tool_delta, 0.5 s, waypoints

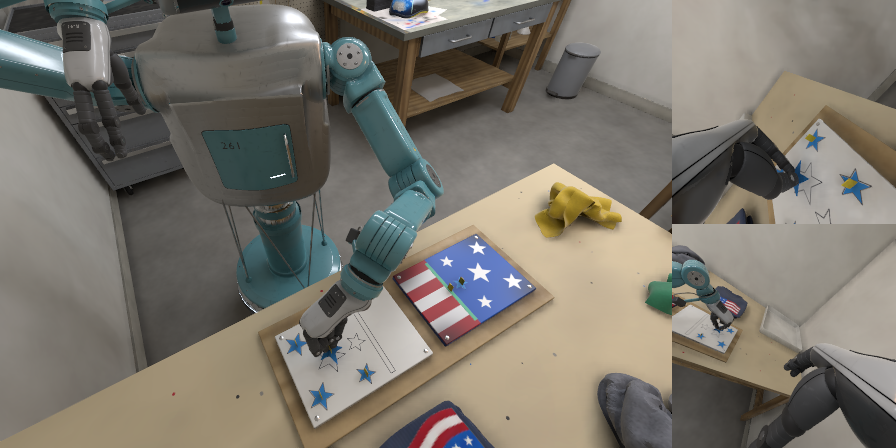R -319 261 432, 0 100 0, 12 0 -99, 96, tips 15 -12 123, 21 106 124, 4 106 125. L -27 550 211, 3 98 -18, 85 7 53, 0, tips 16 -38 124, 17 -51 125, 7 -44 66. Camera 615, -2 75 66, 100 2 0

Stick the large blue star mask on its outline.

R500500500t500500500 L504501524505500499501t500497499i500503499m500500500
